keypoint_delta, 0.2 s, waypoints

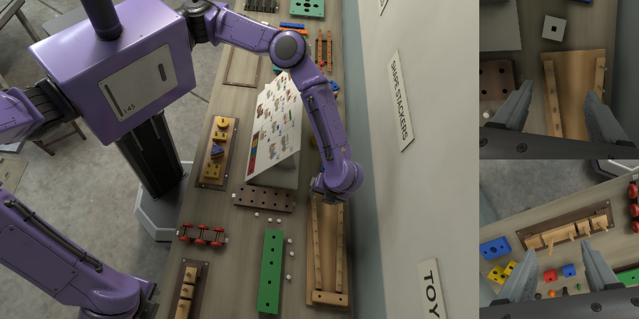R -198 708 31, 0 100 0, 30 0 96, 56. L 273 837 348, 6 99 15, 93 0 -37, 66. Base. Camera 950, 1 87 50, 100 -1 0

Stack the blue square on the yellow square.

R500500500 L533503560502499505501499503 B500500500
